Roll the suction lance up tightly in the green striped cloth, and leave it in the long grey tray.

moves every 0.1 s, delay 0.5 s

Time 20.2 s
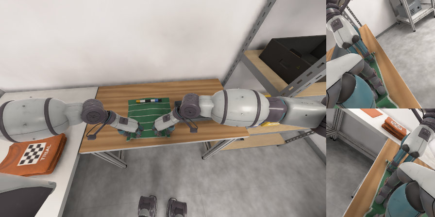C556 R507653313500600500400500493022t521535654i529578655m506577654e640573290 L464653311500600500400500492025t521468653i529420655m506424655e343562266

R497504500t501506500i500494500m500495500 L503503500i500505500
R497504500t501507500i500493500m500495500 L503504500t500496500i500505500m500505500
Rt500506500i500493499m500495500 Lt500493500i500505500
Rt500508499m500496500 L501504500t500492499i500506500
Rt501508498i500494498m500498499 Lt500491499i500506500
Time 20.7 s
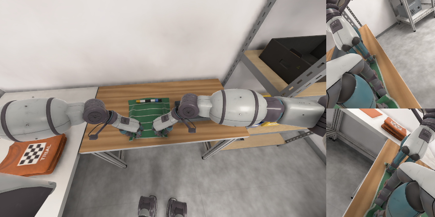C556 R506653313500600500400500493006t521543654i529570655m506569655e638573291 L466653311500600500400500492009t521460653i530427655m505433654e343563267

Rt502515495i500489496m500496498 L500504500t500489499i500505499
Rt502520493i499486495m500494497 L500503501t500493499i500503499
R499503500t502521493i499485494 Lt501488497i500507498m501503499
Lt502482494i499512496m501505498
R499503501500500501500i499486495 Lt502477492i499514495m501506497
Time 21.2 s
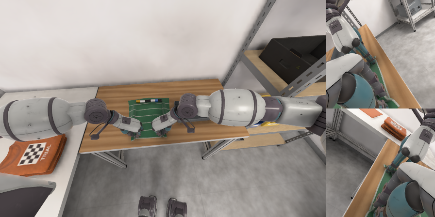C556 R505653313500600500400500493000t521546655i530565656m506562655e638574291 L467653311499600500400499492000t521457655i530434655m505439655e344564268

hold
hold
hold
R500497502 L500498501
R499491503 L501492502
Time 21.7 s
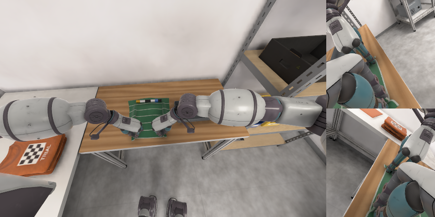C556 R505653313500600500400500493000t520548654i530564655m505560654e637573291 L467653311499600500400499492000t521455655i530436655m506439655e344564268

R498484504 L501485504
R498482503 L501481504
R498484503 L501483504
R498488503 L501488503
L501495501
